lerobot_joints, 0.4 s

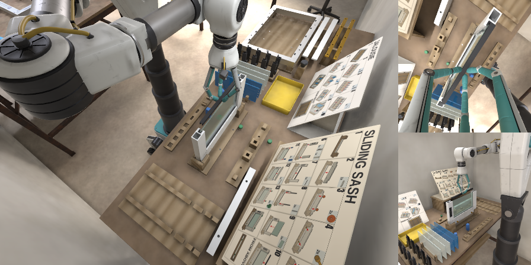R joints 90 48 -99 135 84 -87 -90, 419 -135 1078, -1 -4 -100, -100 5 1, 12, tips 0 -14 200, 9 7 199, -10 7 199. Torso joints 529. Base. Camera 610 -531 1590, -31 40 -86, 86 51 -7
{"j1.pos": 89.7, "j2.pos": 47.8, "j3.pos": -98.8, "j4.pos": 134.6, "j5.pos": 83.8, "j6.pos": -86.5, "j7.pos": -89.7, "grip.pos": 7, "thumb_x.pos": 0.0, "thumb_y.pos": -14.0, "thumb_z.pos": 199.6, "index_x.pos": 8.5, "index_y.pos": 6.7, "index_z.pos": 199.4, "middle_x.pos": -10.3, "middle_y.pos": 6.9, "middle_z.pos": 199.3, "t1.pos": 529.3, "forward.pos": 0.0, "left.pos": 0.0, "turn_left.pos": 0.0}

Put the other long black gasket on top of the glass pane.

{"j1.pos": 91.9, "j2.pos": 47.6, "j3.pos": -102.4, "j4.pos": 134.5, "j5.pos": 83.1, "j6.pos": -83.6, "j7.pos": -89.5, "grip.pos": 0, "thumb_x.pos": 0.0, "thumb_y.pos": -6.9, "thumb_z.pos": 197.3, "index_x.pos": 3.4, "index_y.pos": 0.2, "index_z.pos": 197.2, "middle_x.pos": -6.1, "middle_y.pos": 2.2, "middle_z.pos": 197.7, "t1.pos": 530.0, "forward.pos": -0.1, "left.pos": -0.2, "turn_left.pos": 0.0}
